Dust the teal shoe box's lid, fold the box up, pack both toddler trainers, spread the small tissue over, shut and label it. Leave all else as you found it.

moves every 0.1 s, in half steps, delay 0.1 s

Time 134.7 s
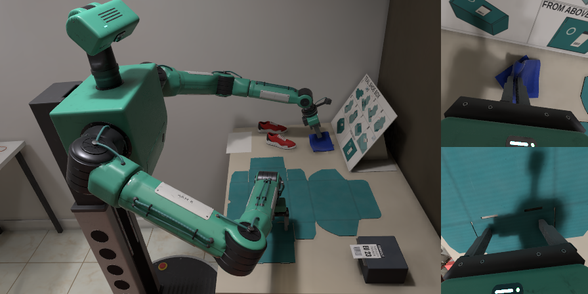C534 R519736462501600500600499491100e492655377 L594726591534594497492500400007e484651602

L505524561
L504516555
L503512547501500498508
L500504529
hold
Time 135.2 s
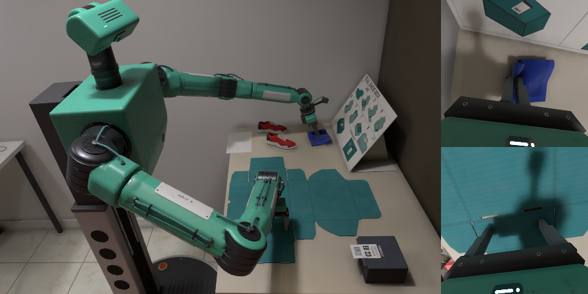C534 R519736462501600500600499491100e492655377 L595732606534594497491500400007e487653598

L500498500502500501500
L501500498502500501515
L499498497
hold
hold
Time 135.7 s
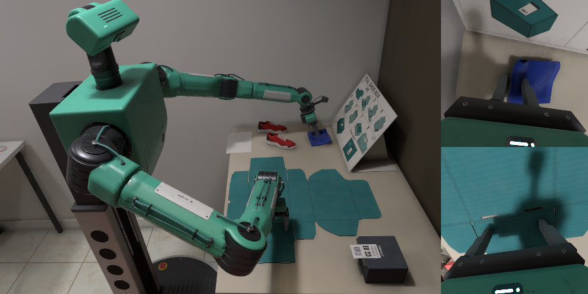C534 R519736462501600500600499491100e492655377 L595732609534594497491500400030e488653598

hold
R498486499 L497454491e493476522
R502462497502500501488 L492414480500504500496
R509450489502508501500 L474412464502514504500
R515460481500514500482 L456442447505526511495
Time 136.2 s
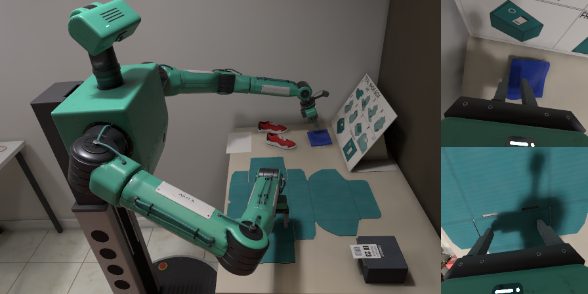C534 R520731462500600500600500491088e493653376 L594721606534594497489500401026e485649603

R524478475500520500500 L448472437506532513500
R530494472500522500485 L445492435506536513496
R530502472500522500500 L444500437507536514500
R529498474500522500486 L444500437507536514495
R530498472500522500500 L442500436507538514500
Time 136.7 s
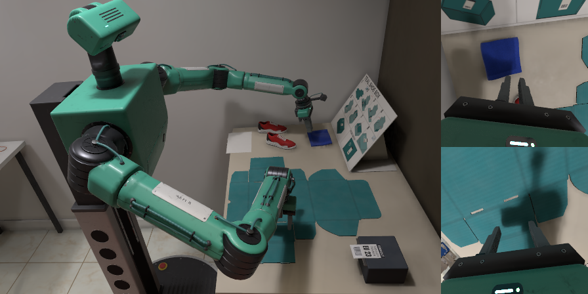C534 R527727455500600500596500473049e492651372 L581717590522598495460504408012e479645610

R530498472500522500486 L442500436507538514497
R529500474500522500500 L444500437507536514500e503494499
R529500474498522499486 L444500437506536513500
R529500471498522499500e501494496 L444500437506536513500
R530498472500522500490e501494496 L445504435507536514492
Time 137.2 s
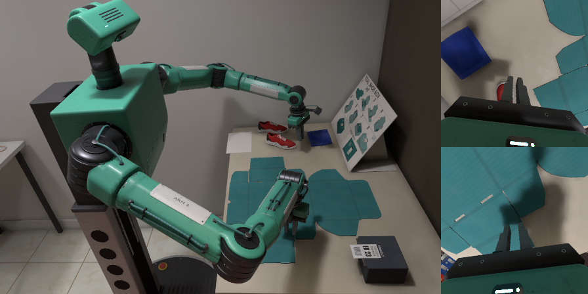C534 R536727449500600500588500453017e491651370 L567717574508600496431503427008e477644612

R532500473500522500500e502498501 L451524429507534512500
R533508476500522500495 L460546423504530508500
R536522481501518498500 L471568424502524504500
R535532487501514498500 L485572432501516503500
R522524493 L490550457
